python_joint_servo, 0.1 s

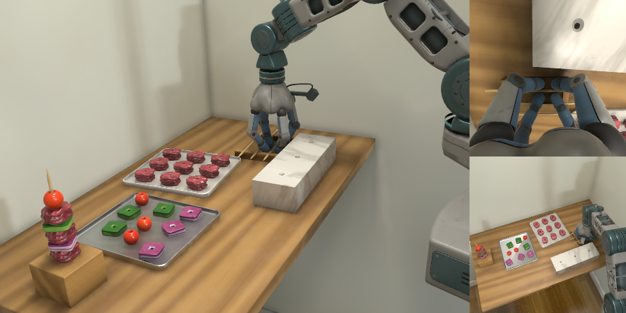R joints 29 -36 40 85 0 55 -61, 651 -21 28, 0 0 -100, 37 93 0, 25, tips 0 -22 157, 22 0 157, 0 22 157, -22 0 157. Torso joints 511. Base. Camera -133 828 507, 68 -62 -40, -69 -72 -5
arm.servo_j([0.503, -0.636, 0.691, 1.488, 0.003, 0.966, -1.062])
arm.gripper.move(0.025)
arm.move_thumb(0.000, -0.022, 0.157)
arm.move_index(0.022, 0.000, 0.157)
arm.move_middle(0.000, 0.022, 0.157)
arm.move_ring(-0.022, 0.000, 0.157)
torso.move(0.511)
base.move(0.000, 0.000, 0.000)

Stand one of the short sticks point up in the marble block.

arm.servo_j([0.504, -0.636, 0.695, 1.490, 0.003, 0.959, -1.062])
arm.move_middle(0.000, 0.022, 0.158)
arm.move_ring(-0.022, 0.000, 0.158)
